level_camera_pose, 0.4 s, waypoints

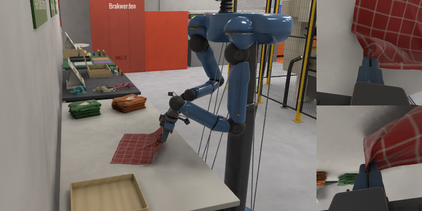R 39 664 1787, -68 70 18, -26 0 -97, 6. L 27 657 1439, -28 94 18, 8 -17 98, 2. Base. Camera 800, 0 31 95, 100 0 0
R510666697432570518474500403006 L507664610472594518508483598002 B500500500

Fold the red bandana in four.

R508665697431570518475500403007 L505663610472594518508483598000
